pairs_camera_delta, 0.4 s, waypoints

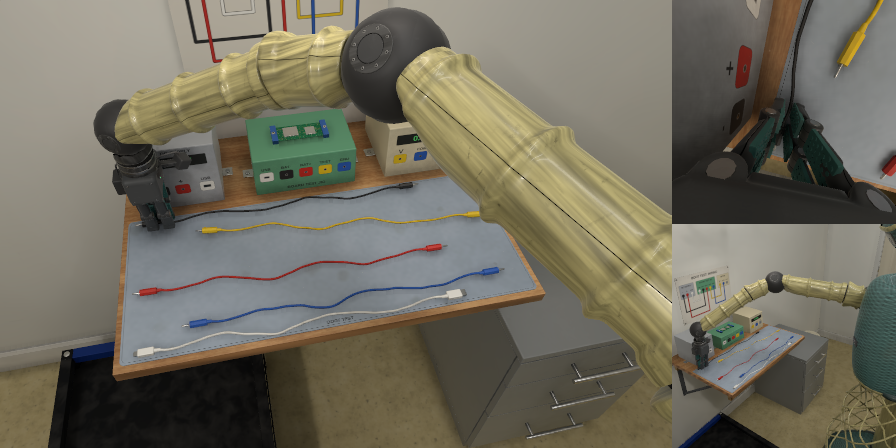R -341 -11 988, -3 61 79, 20 78 -60, 10. Camera 755, 1 -66 -75

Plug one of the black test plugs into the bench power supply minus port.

position x=+4 y=-16 z=-34 rotation rx=-0.2 ry=+8.4 rz=+9.1 grip=-10
